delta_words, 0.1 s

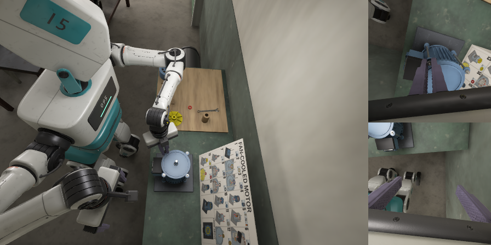R -156 662 60, 0 100 0, -22 0 -97, 128. L -8 839 290, 12 98 -12, 90 -6 44, 9. Base. Camera 1019, 8 88 46, 100 -9 0

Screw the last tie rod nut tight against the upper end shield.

R right 0 L right 0 tipaway 2 cw 15 tipright 2 open 15 B500500500
